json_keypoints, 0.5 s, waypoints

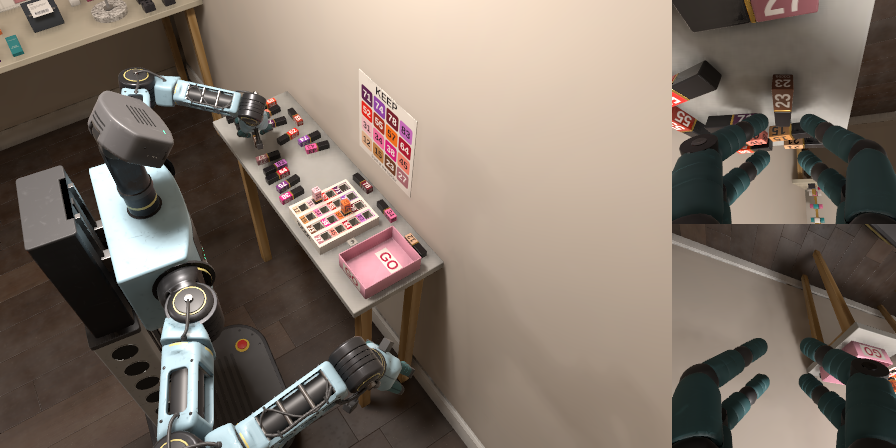R 373 -432 186, 41 22 -88, -48 88 0, 27, tips 19 -22 131, 19 21 131, -19 21 131, -19 -21 131. L 399 482 63, 9 58 -81, -99 16 0, 26, tips 19 21 131, 19 -21 132, -19 -21 131, -19 21 131. Base. Camera 123 -836 1228, 23 58 -78, 91 -42 -4
{"right": {"points": [324.1, -458.5, 292.5, 384.6, -452.4, 186.4, 362.3, -411.2, 186.4], "thumb": [18.6, -21.5, 131.1], "index": [18.6, 21.5, 131.4], "middle": [-18.6, 21.5, 131.4], "ring": [-18.6, -21.5, 131.4]}, "left": {"points": [387.2, 412.3, 160.5, 375.8, 485.6, 63.4, 421.4, 478.3, 63.5], "thumb": [18.6, 21.3, 131.4], "index": [18.6, -21.1, 131.6], "middle": [-18.6, -20.6, 130.8], "ring": [-18.6, 20.7, 130.8]}, "base": [0.0, 0.0, 0.000]}

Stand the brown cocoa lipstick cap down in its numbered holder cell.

{"right": {"points": [324.3, -458.5, 292.5, 384.8, -452.3, 186.4, 362.5, -411.1, 186.4], "thumb": [18.6, -21.5, 130.7], "index": [18.6, 21.4, 131.5], "middle": [-18.6, 21.4, 131.5], "ring": [-18.6, -21.4, 131.5]}, "left": {"points": [388.7, 410.0, 124.7, 377.3, 483.2, 27.5, 422.8, 475.9, 27.6], "thumb": [18.6, 21.1, 131.3], "index": [18.6, -20.6, 131.5], "middle": [-18.6, -20.1, 130.7], "ring": [-18.6, 20.0, 130.6]}}
